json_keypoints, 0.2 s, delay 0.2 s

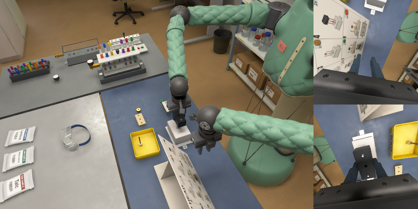R 768 86 965, 0 0 -100, 100 8 0, 43. L 748 348 1039, 0 0 -100, -100 -7 0, 29. Camera 1017 800 1863, -13 -67 -73, -96 26 -6
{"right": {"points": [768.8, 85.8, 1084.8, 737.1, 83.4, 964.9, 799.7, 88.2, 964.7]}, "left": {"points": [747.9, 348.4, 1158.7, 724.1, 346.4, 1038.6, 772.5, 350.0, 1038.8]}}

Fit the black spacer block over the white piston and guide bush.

{"right": {"points": [768.6, 85.1, 1075.5, 742.5, 83.1, 955.6, 794.1, 87.1, 955.4]}, "left": {"points": [747.7, 348.3, 1158.8, 723.9, 346.2, 1038.8, 772.4, 349.8, 1038.9]}}
